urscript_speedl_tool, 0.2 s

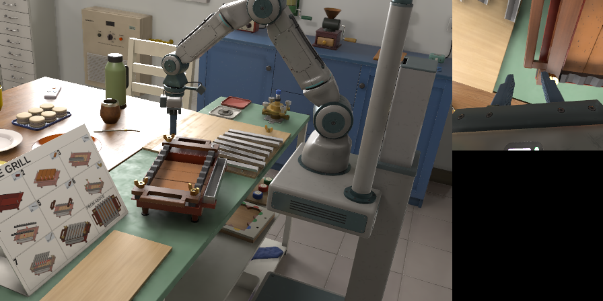R -128 659 1545, -1 100 0, 9 0 -100, 43. Base. Camera 802, 3 43 90, 100 -7 0

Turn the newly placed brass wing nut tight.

speedl(in_tool([0.027, 0.096, 0.002, 0.00, -0.01, 0.38]), a=5)
rq_move(154)
set_base([0.001, 0.000, -0.01])
